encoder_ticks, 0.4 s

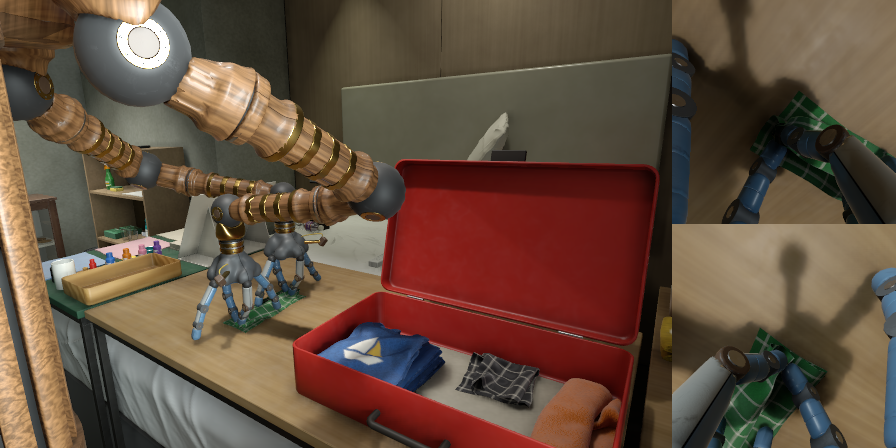R joints 17 63 -110 111 57 -84 19, 431 86 23, 0 0 -100, 15 99 0, 0, tips 0 -9 178, 116 0 177, 0 10 177, -116 0 177. L joints 39 64 -103 95 63 -81 149, 648 126 21, 0 0 -100, -4 -100 0, 0, tips 0 9 179, 123 0 175, 0 -10 179, -116 0 177. Torso joints 397. Base. Camera -184 -768 502, 75 63 -23, 64 -77 -4
2247,2760,802,3311,2699,1095,2261,0,0,-9,178,116,0,177,0,10,177,-116,0,177,2491,2780,879,3126,2763,1131,3739,0,0,9,179,123,0,175,0,-10,179,-116,0,177,397,0,0,2048

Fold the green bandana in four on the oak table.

2246,2759,801,3308,2698,1097,2259,0,0,3,170,116,0,177,0,-8,166,-116,0,177,2491,2778,877,3124,2761,1132,3739,0,0,-6,169,129,0,171,0,13,164,-115,0,177,397,0,0,2048
